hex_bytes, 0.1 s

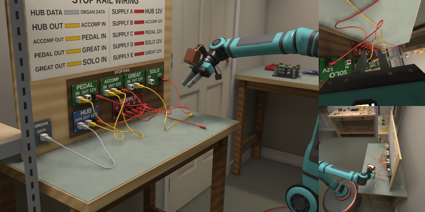R 126 337 1576, -68 63 -37, 49 0 -87, 32. Base. Camera 1374, 0 27 96, 100 -1 0

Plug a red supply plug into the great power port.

82C851829750801767B6A800800800
